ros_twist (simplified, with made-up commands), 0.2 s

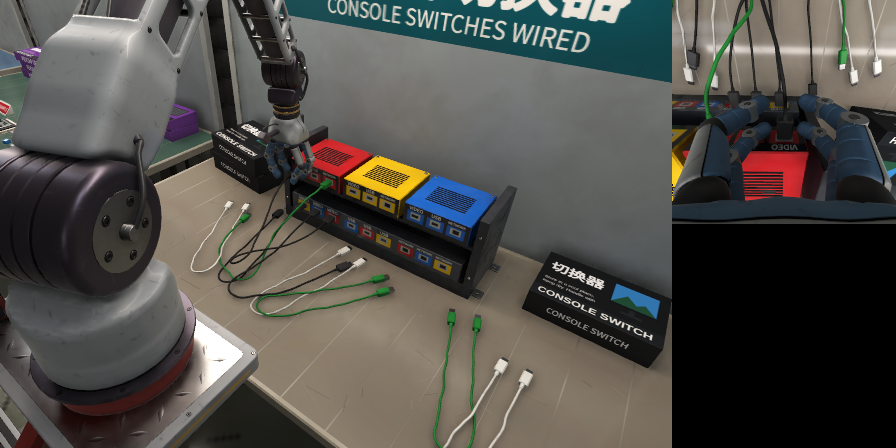R 737 220 972, 2 0 -100, -3 100 0, 32, tips 19 -24 146, 18 24 147, -18 24 146, -18 -24 147. Base. Camera 66 -386 1481, 66 46 -59, 58 -81 2

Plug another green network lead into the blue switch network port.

twist: {linear: {x: -0.005, y: 0.001, z: 0.006}, angular: {x: 0.00, y: 0.00, z: 0.00}}
gripper: {position: 0.030}
thumb: {thumb_x: 0.000, thumb_y: 0.000, thumb_z: 0.000}
index: {index_x: 0.000, index_y: 0.000, index_z: 0.000}
middle: {middle_x: 0.000, middle_y: 0.000, middle_z: 0.000}
ring: {ring_x: 0.000, ring_y: 0.000, ring_z: 0.000}
cmd_vel: {linear: {x: 0.000, y: 0.000}, angular: {z: 0.00}}
